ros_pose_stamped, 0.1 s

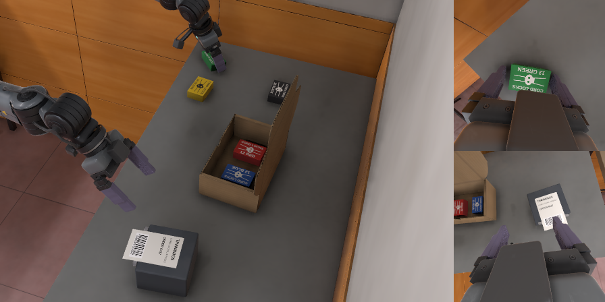R 442 -260 176, 65 0 -76, 0 -100 0, 94. L 396 411 19, 25 24 -94, 67 -74 -1, 94. Camera 787 -932 1092, -16 66 -73, 95 30 6
right_pose: {position: {x: 0.4416, y: -0.2600, z: 0.1760}, orientation: {x: -0.939, y: -0.001, z: -0.344, w: 0.000}}
right_gripper: {position: 0.0940}
left_pose: {position: {x: 0.3961, y: 0.4107, z: 0.0193}, orientation: {x: -0.919, y: -0.354, z: -0.162, w: 0.066}}
left_gripper: {position: 0.0940}

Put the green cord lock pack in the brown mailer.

right_pose: {position: {x: 0.4417, y: -0.2600, z: 0.1760}, orientation: {x: -0.939, y: -0.001, z: -0.344, w: 0.000}}
left_pose: {position: {x: 0.3961, y: 0.4103, z: 0.0194}, orientation: {x: -0.919, y: -0.354, z: -0.162, w: 0.066}}
left_gripper: {position: 0.0660}
